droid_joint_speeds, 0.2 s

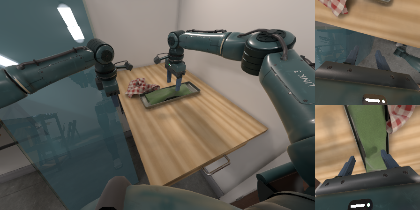R joints 102 27 -112 54 109 -84 -74, 608 -249 908, -1 -1 -100, 99 15 -1, 76. L joints 91 14 -86 73 83 -91 -23, 554 41 915, 13 2 -99, -98 -14 -13, 49. Torso joints 316. Base. Head -16 42. Camera 110 -23 1251, 72 -20 -67, -27 -96 0

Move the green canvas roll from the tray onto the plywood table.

[-0.29, -0.22, 0.05, -0.39, -0.06, 0.12, -0.14, 0.31, 0.00, 0.00, 0.00, 0.00, 0.00, 0.00, 0.00, 0.55, 0.000, 0.000, 0.000, 0.00, 0.00, 0.00]
